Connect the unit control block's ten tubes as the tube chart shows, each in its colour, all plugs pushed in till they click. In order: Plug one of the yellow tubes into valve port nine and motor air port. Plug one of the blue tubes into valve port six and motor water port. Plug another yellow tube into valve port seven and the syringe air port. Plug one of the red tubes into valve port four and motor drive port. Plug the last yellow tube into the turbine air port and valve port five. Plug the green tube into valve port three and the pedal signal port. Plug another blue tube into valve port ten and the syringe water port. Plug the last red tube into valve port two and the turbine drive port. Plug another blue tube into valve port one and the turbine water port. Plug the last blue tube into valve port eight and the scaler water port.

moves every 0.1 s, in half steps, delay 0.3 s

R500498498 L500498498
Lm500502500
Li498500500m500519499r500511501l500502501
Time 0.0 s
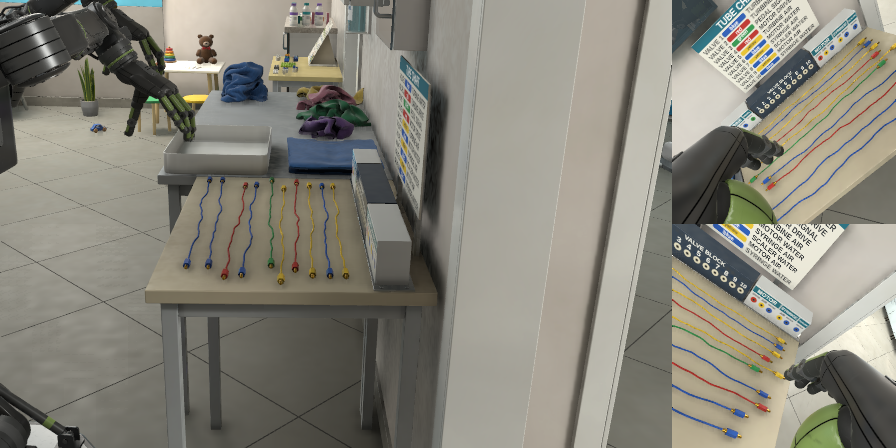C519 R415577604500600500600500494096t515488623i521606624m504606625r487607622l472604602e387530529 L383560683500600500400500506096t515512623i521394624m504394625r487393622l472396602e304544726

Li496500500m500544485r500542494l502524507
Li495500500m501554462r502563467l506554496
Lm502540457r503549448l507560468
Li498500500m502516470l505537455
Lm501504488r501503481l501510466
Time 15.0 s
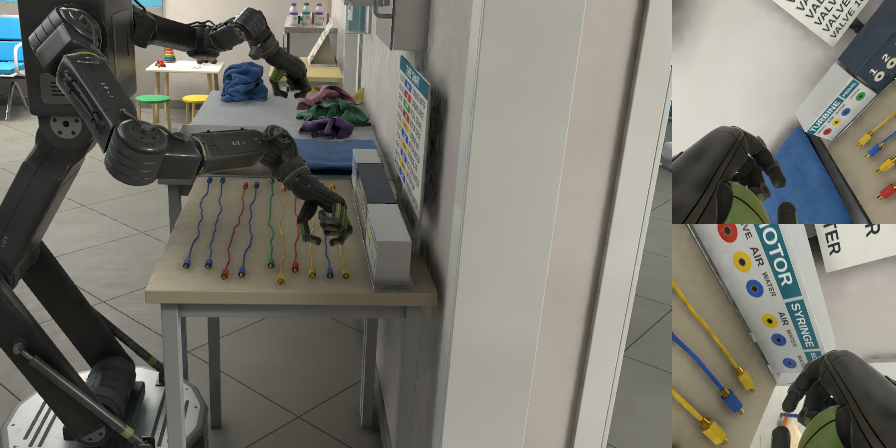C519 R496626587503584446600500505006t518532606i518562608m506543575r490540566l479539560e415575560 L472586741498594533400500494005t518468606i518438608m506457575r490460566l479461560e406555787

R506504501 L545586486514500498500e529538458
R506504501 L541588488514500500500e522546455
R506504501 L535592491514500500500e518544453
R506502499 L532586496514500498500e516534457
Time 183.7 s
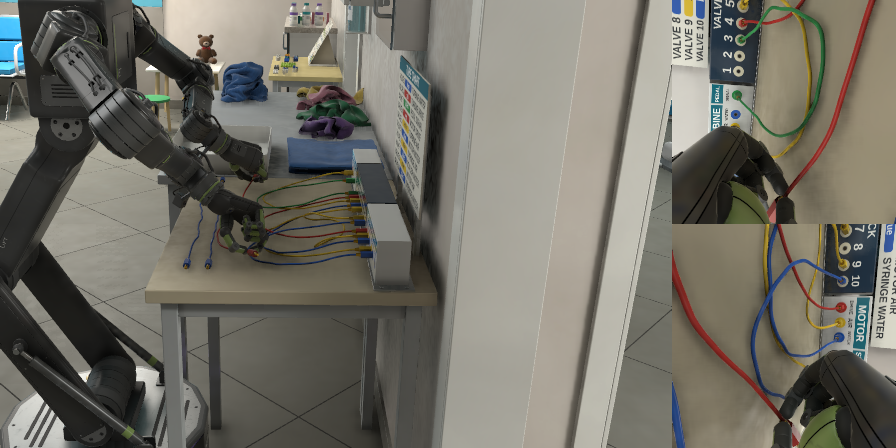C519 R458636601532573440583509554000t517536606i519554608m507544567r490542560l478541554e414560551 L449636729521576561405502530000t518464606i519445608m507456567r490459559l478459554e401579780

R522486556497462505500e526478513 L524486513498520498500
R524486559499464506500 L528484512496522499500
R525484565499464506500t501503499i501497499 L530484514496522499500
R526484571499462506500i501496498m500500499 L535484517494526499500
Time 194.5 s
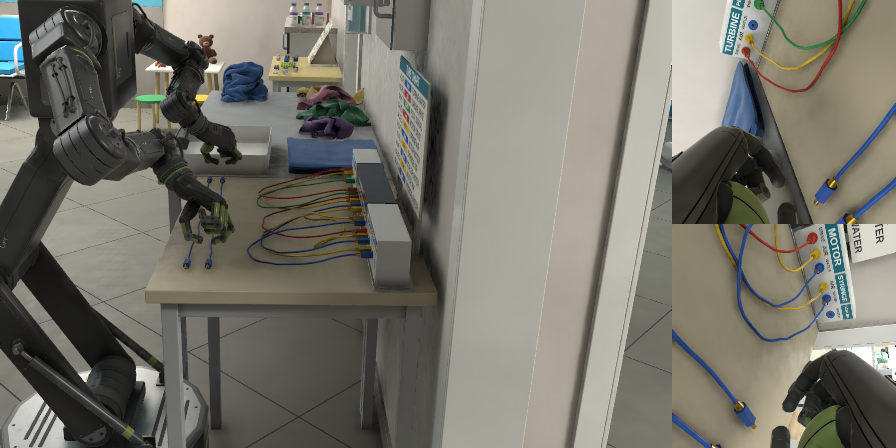C519 R437630597505584446600500509006t518532606i518562608m507543574r490540566l478539559e400571547 L425630743495584554400500491006t517468607i518438608m506457574r490460566l479461559e396568788

R501556522500506500500 L503558477500498500500
R501536508 L501536492
R498518500 L498518498
R496512501 L496512501
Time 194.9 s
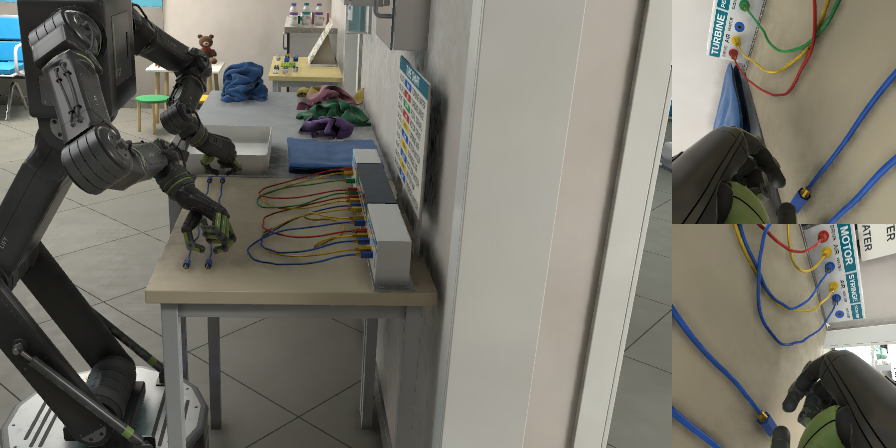C519 R437638600503584446600500506006t518532606i518562608m507543574r490540566l478539559e402576551 L426638740495584554400500491006t517468607i518438608m506457574r490460566l479461559e399572785

L498506500
hold
hold
hold
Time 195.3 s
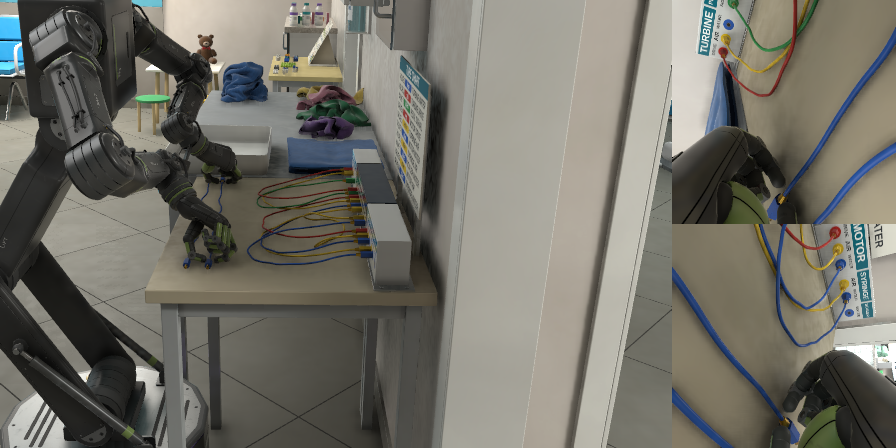C519 R437642600503584445600500505005t518532606i518562608m507543574r490540566l478539559e402579553 L426642739495584554401500490006t517468607i518438608m506457574r490460566l479461559e400576783

Rt500505500i501495500 L498502500t501495500i500505501
hold
R496502503
Ri500496500 Li501505500
Rt500497500i499500500 Li501505500
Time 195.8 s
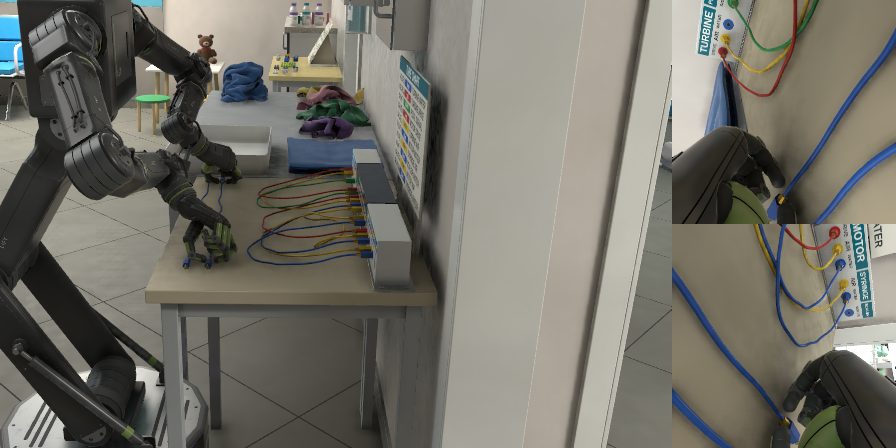C519 R437642600503584446600499505004t518533606i518561608m507543574r490540566l478539559e402579553 L426642739495584554401500490004t517467607i518439608m506457574r490460566l479461559e400576783

Rt500499499i500498499r500500499 Lt500499500i501505500
Rt501503498i501496498m500500497r500500497l501500498 Lt500502500i500501500
Rt501505498i501494498 Lt500499498i500502498m500500499r500500499
R498500500m500500497r500500497l501501497 Lt501497497i501504497m500500497r500500497l500500498
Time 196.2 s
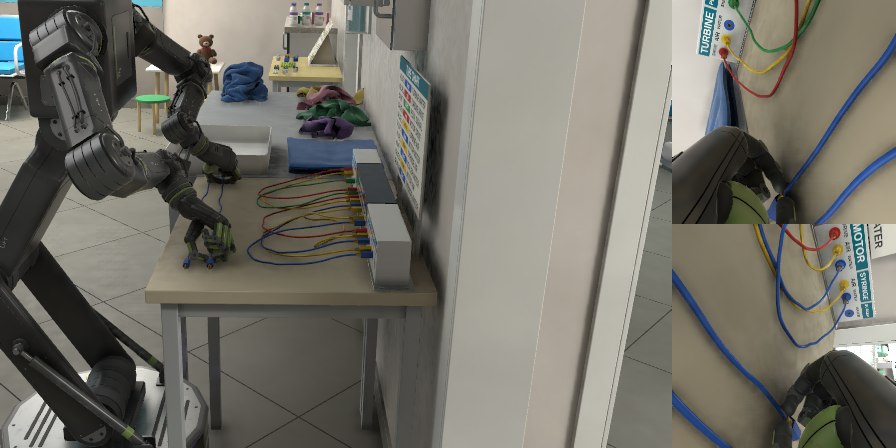C519 R438642601503584446600499505000t518536606i518557607m507543574r490540566l478539559e402579553 L426642739495584554401500490000t517463607i519444608m506457574r490460566l479461559e400576783

Rm500500497r500500497 Lt501495497i501505498
Rt501505498i501495498m500500497r500500497l500500498 Lm500500497r500500497l501500497
R497500496m500500497r500500497l500500498 L496502503m500500497r500500497
R497500494m500500497r500500497l500500498 L495502507m500500497r500500497l501499498
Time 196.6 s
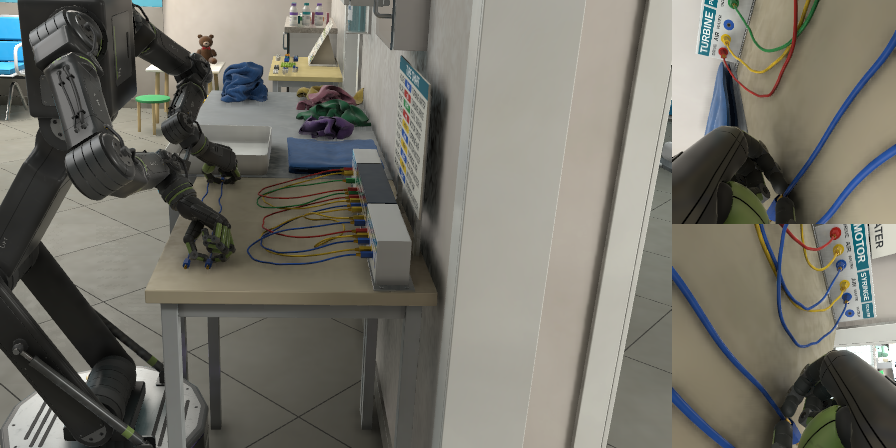C519 R437642601503584446600500505000t518537605i519556606m507543571r490540563l479540557e402579553 L426642739495584554401500490000t517464606i519445607m506457573r490460565l479461559e400576783

Lt501494497i501505498m500500497r500500497l500500498
Rt500505498m500500497r500501498l500501498
Lm500500497r500499497l500500498
hold
